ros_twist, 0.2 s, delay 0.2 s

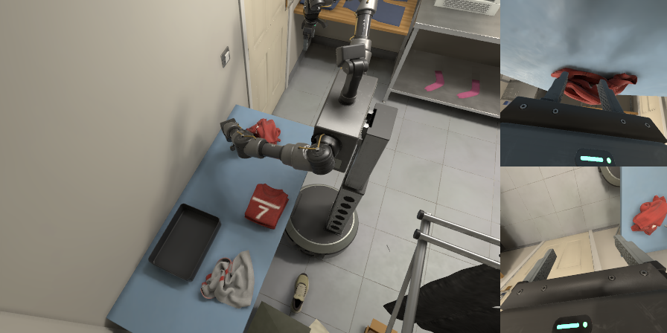R 372 -520 433, 0 0 -100, 0 100 0, 110. L 521 -25 49, -37 -53 -77, 82 -57 0, 56. Base. Camera -5 959 1573, 26 -45 -85, -91 -41 -6

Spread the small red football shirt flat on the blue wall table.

right_twist: {linear: {x: 0.000, y: 0.000, z: 0.000}, angular: {x: 0.00, y: 0.00, z: 0.00}}
right_gripper: {position: 0.110}
left_twist: {linear: {x: -0.046, y: -0.070, z: -0.015}, angular: {x: 0.00, y: 0.01, z: -0.02}}
left_gripper: {position: 0.056}
cmd_vel: {linear: {x: 0.000, y: 0.000}, angular: {z: 0.00}}
